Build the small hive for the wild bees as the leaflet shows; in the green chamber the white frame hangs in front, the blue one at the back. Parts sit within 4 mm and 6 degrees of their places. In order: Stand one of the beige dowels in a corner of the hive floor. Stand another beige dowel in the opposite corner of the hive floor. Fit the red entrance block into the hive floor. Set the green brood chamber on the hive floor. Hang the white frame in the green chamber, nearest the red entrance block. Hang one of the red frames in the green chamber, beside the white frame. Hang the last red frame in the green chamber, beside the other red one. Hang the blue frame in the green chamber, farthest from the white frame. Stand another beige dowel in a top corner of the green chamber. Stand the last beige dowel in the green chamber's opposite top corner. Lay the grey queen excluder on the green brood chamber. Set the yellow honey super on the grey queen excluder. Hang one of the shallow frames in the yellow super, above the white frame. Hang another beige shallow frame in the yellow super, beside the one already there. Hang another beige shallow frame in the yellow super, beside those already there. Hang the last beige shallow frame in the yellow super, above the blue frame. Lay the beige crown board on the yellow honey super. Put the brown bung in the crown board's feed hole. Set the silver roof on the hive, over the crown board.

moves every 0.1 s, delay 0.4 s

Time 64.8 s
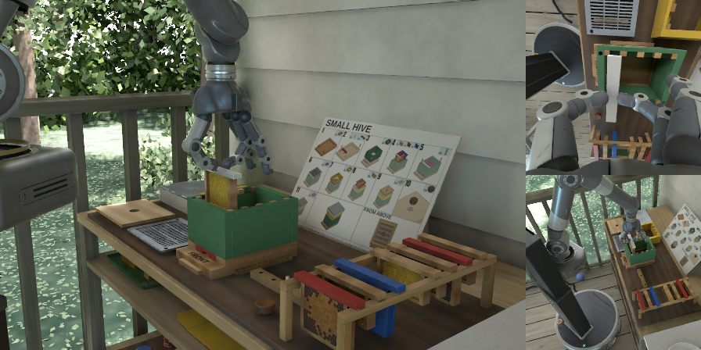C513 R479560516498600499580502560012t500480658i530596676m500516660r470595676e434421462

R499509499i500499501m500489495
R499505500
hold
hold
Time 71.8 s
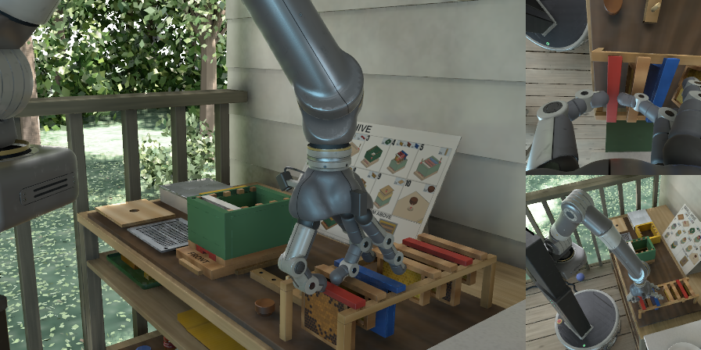C513 R525581431503600502580497560012t500481658i530615665m500516660r470615665e462435429

R494455515i500492504r500493504
R490463526
R486475536e478488511
R483486544499499501500i500497501e483492512
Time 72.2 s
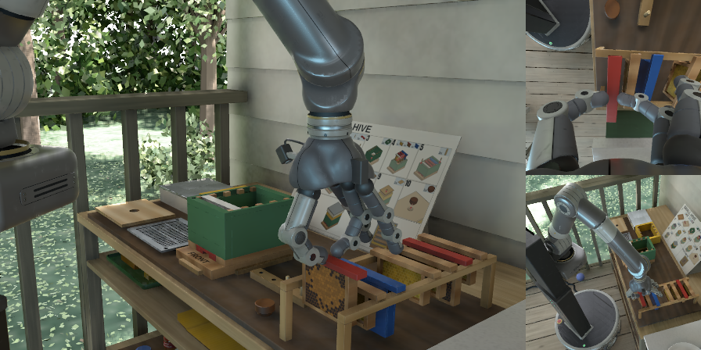C513 R525569431503600502580496560012t500481658i530605671m500516660r470605671e454429430

R481493547
R481495549500500501500
R481496549
R481497548500500501500
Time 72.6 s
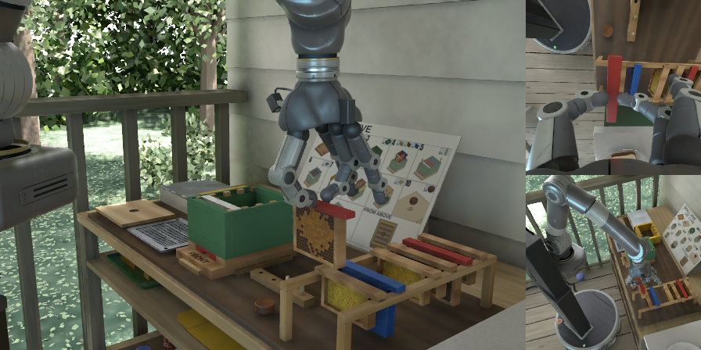C513 R520552441503600502580496560012t500481658i530597675m500516660r470599675e441421435

R481497549
R481496549500500501500
R480496548
R480497548500500501500
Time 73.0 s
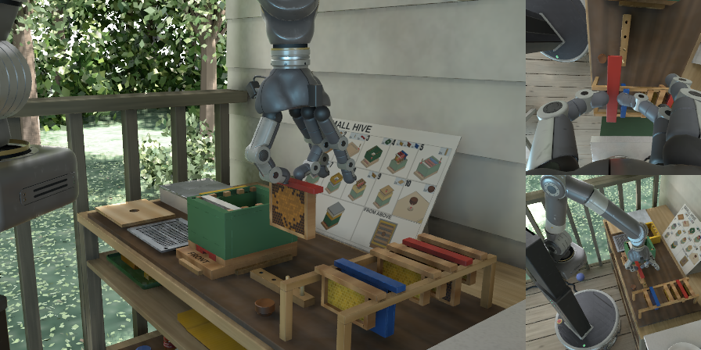C513 R511550462503600501580497560012t500481658i530595676m500516660r470598675e435419442

R481497549
R481497549500500501500
R481496548
R481497547
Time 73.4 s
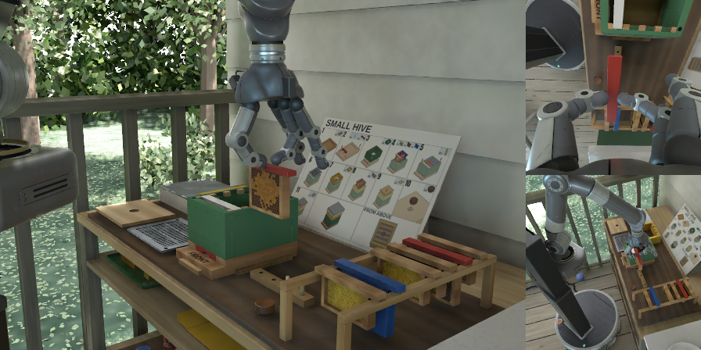C513 R502548484502600500580498560012t500481658i530595676m500516660r470598675e432418447

R483499543500499501500
R487503534
R492507522e509505507
R496510511
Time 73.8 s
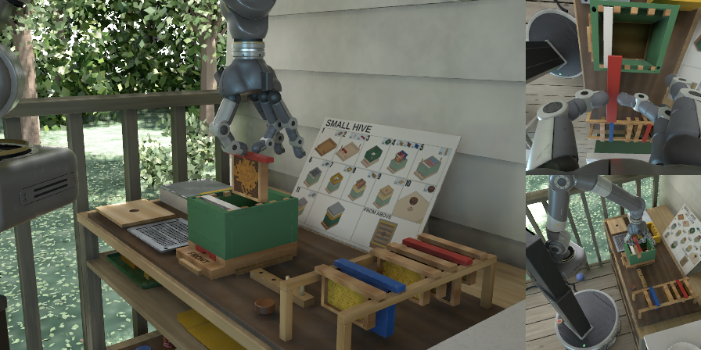C513 R493547505501600499580500560012t500481658i530595676m500516660r470598675e433419454

R498509504
R499506501
R500503500
hold
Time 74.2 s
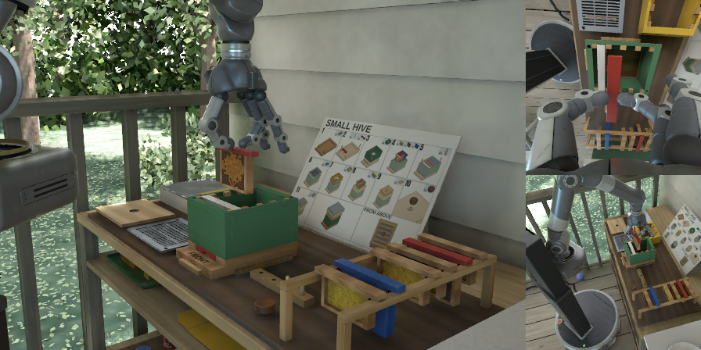C513 R487548521500600499580501560012t500481658i530595676m500516660r470598675e436421460

hold
hold
hold
hold
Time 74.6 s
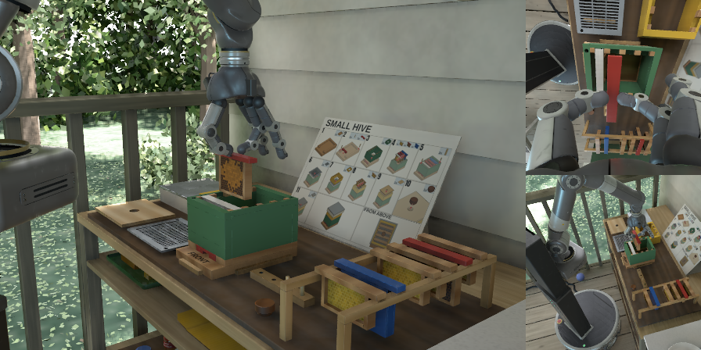C513 R487551522500600499580501561012t500481658i530595676m500516660r470598675e438422461

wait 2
Ri500508496r500508496
hold
Ri500508496r500507496
Ri500507496r500507496
Ri500507496r500506496
Ri500507495r500506496
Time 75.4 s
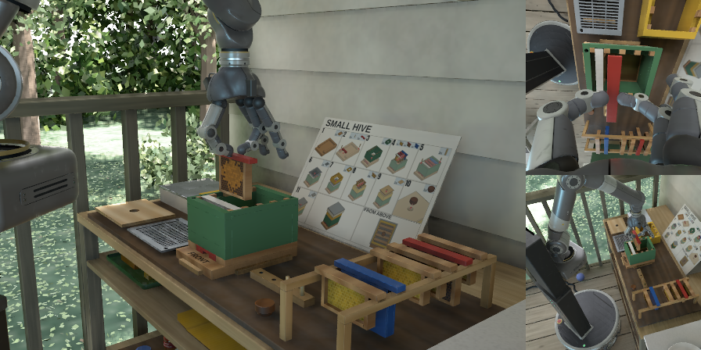C513 R487551522500600499580500561012t500481658i530599674m500516660r470603673e438422461

Ri500507495r500504497
Ri500507495r500504497
hold
hold
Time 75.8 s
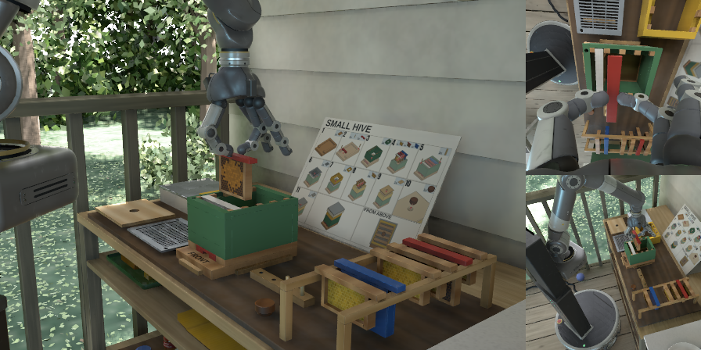C513 R487551522500600499580500560012t500481658i530608669m500516660r470611668e438422461

R500506500
R499514501
R499526501
R500535500
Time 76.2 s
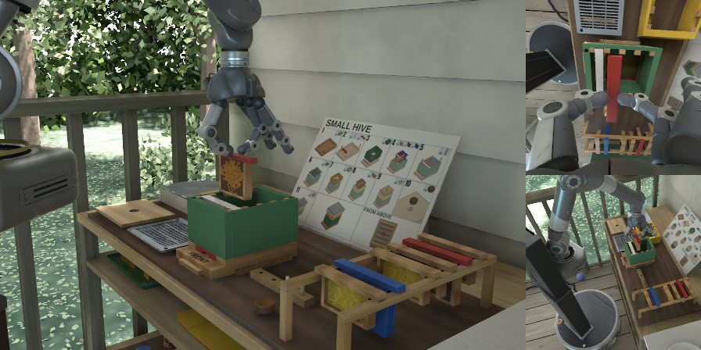C513 R487551522500600499580500560012t500481658i530615664m500516660r470615665e438422461

R500536499
R500531500
R500522500
R500515500
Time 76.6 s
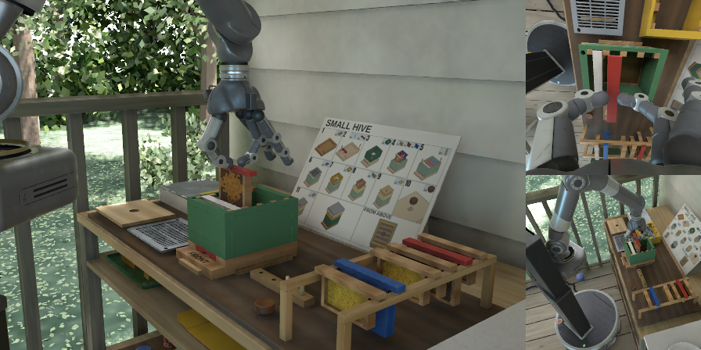C513 R486560522500600499580501560012t500481658i530615664m500516660r470615665e441424463

R500509500
R499505500
hold
hold
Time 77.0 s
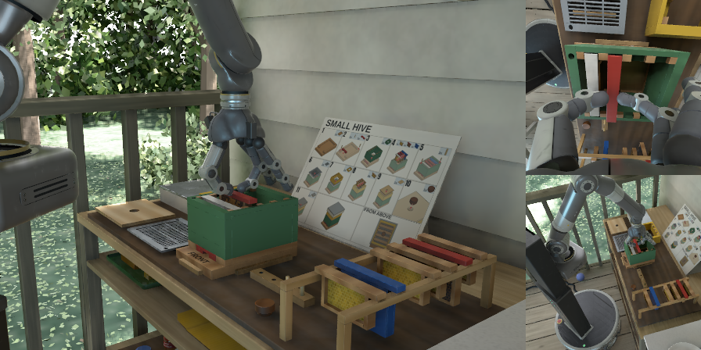C513 R486573522500600499580501560012t500481658i530615664m500516660r470615665e448430468

R500500499
hold
hold
Rt500505497i500504497m500491496r500503498
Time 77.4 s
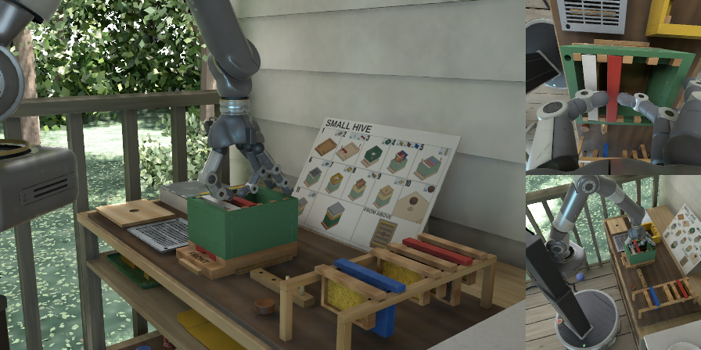C513 R486574522500600500580500560012t500481658i530616663m500516660r470616664e449431469

R500499500500501500500t500502499i500501499m500497499r500501499
R500499500t500499500i500499501m500501500r500499501
Rt500497500m500502500
Rt500496500m500504500r500499501
Rt500497500m500503500r500499500
Rr500500499
R500499500r500501499
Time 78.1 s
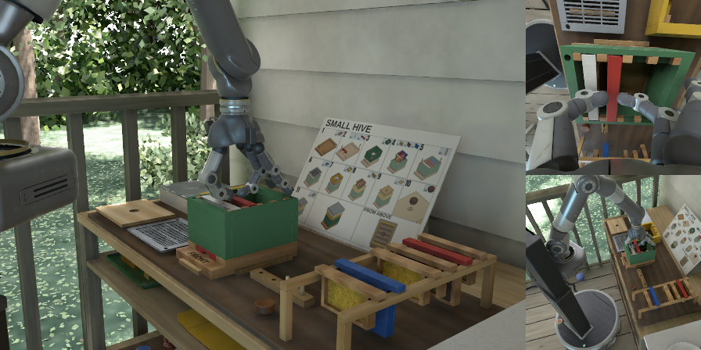C513 R487574522500600500580500560013t500481658i530617662m500516661r470616664e449431469

R500495500
R501488499i500501499
R505480497i500505497r500504497
R511476493t500501500i500506495r500505495
